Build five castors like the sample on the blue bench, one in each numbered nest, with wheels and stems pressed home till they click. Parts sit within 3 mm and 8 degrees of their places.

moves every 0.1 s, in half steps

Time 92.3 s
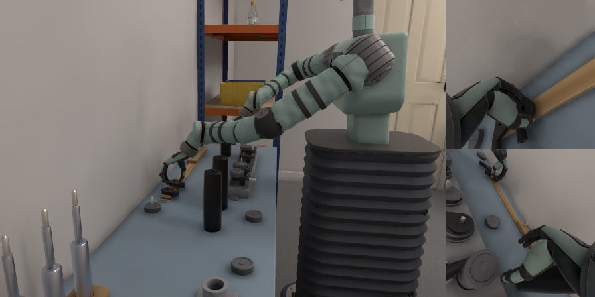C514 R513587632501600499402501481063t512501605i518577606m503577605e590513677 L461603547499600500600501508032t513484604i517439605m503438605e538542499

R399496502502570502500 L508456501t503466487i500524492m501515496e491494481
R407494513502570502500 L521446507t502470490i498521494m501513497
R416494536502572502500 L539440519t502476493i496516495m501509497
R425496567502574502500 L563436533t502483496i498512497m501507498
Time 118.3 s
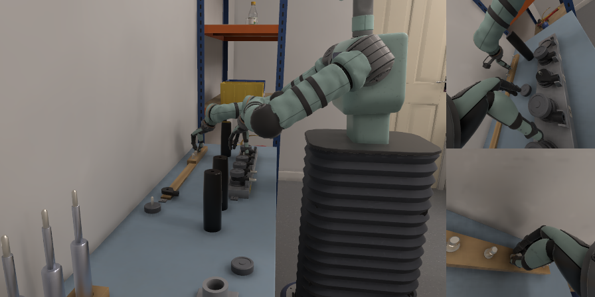C514 R473600645500600500421500561005t513530605i518547605m503549605e565543642 L518582577500600500554500416081t513508604i518413605m504412606e535537483

Rt500504499m500502500 L445474441
Rt500505499i500496499m500499500 L448486445
Rm500498500 L462494459
L476496475
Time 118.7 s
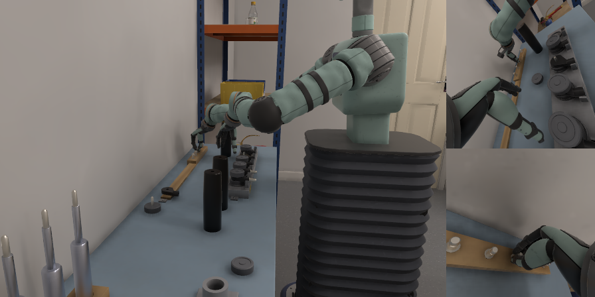C514 R473600644500600500421500561003t513532604i518545605m503550605e565543642 L507578566500600500554500416081t513508604i518413605m504413606e533532474

R504490499 L490498487
R504480499t501504498
R502466500e498488512
R504454497500498500500
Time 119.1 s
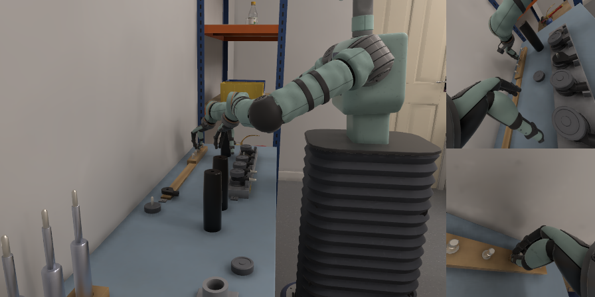C514 R473596644500600500421500561002t513533604i518545605m503550605e566542644 L506578565500600500554500416081t513508604i518413605m504413606e533531472

R514454486500486500500
R526458472500474500500t500505499m500497499
R544466457502458500500i499497499
R559474443506444501500t500506499
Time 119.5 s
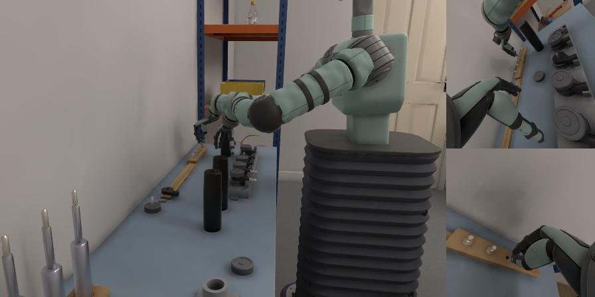C514 R479588639499600501410499544002t513533604i518545605m503550605e572543651 L506578565500600500554500416081t513508604i518413605m504413606e533531472

R565480434515442504500
R567484430525446509500m501497499
R567488428536450513500t500504498
R569492428545452516500t500503499i500498499m501498499
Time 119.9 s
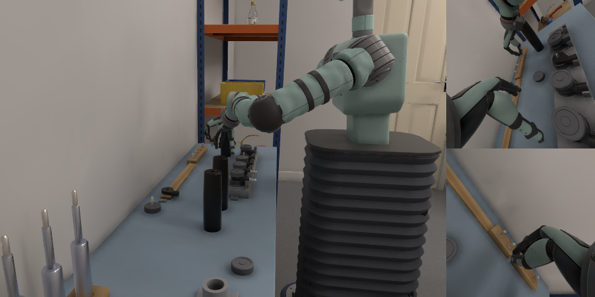C514 R493584625489598519401488503002t513533604i517545605m503550605e583545658 L506578565500600500554500416081t513508604i518413605m504413606e533531473

R573496427547454518500t500502499i500499500e531512506
R572500425547454520500t500504499e527512502
R576502425551452521500t501506498i500498499m500497499e524514499
R580504424553450521500i500497499e522516497
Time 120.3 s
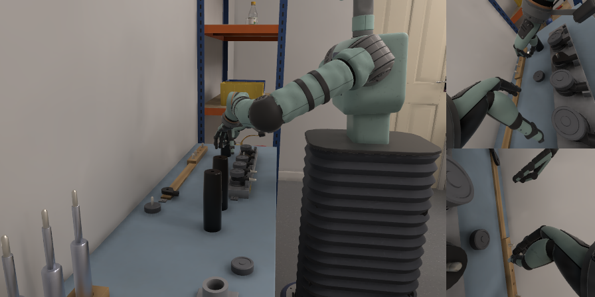C514 R508584610463581545410480462002t513533604i518545605m504550605e590548659 L506578565500600500554500416081t513508604i518413605m504413606e533531473

R578504424551452521500t500505499i500498499e516512496
R575504427549452521500
R573504429549452521500
R573504431549454521500t500504499
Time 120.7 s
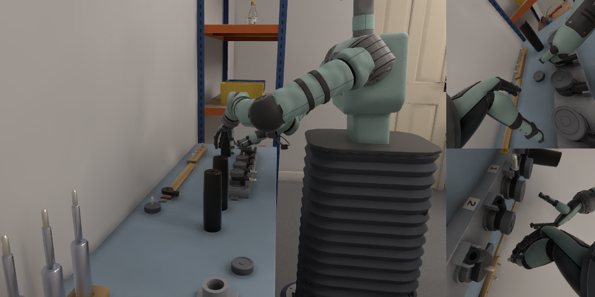C514 R524584594433553552434489426002t513533605i518545605m504550605e593551657 L506578565500600500554500416081t513508604i518413605m504413606e533531473

R573504433549454521500t500502499i500499500m500498499e486504490
R572506435551452519500i499500500
R563516443551452519500t500501499i500501500
R554526452549454521500
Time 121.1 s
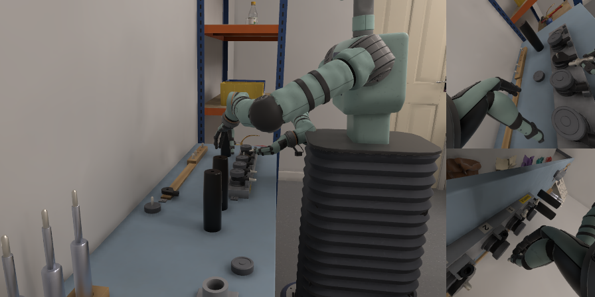C514 R539585580410522538464513408003t513532604i517545605m503550605e590551655 L506578565500600500554500416081t513508604i518413605m504413606e533531473

R538544468547456520500t500503499i500499499
R520556485543460516500t500506498i500497499m500497499e458484492
R507548495530470512500e465486493
R502534500519482507500e479492495
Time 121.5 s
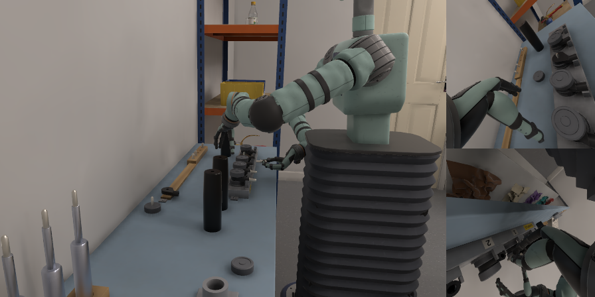C514 R544595575401500514488538408002t513533604i518545605m503550605e583549653 L506578565500600500554500416081t513508604i518413605m504413606e533531473

R502516500510492503500
hold
R502498500
hold
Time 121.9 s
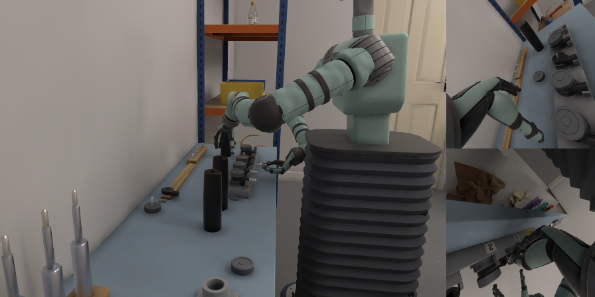C514 R544597575401498510490542410001t513533604i518545605m503550605e582549653 L506578565500600500554500416081t513508604i518413605m504413606e533531473

hold
hold
hold
R499498504500490500500
R497500510500484500500
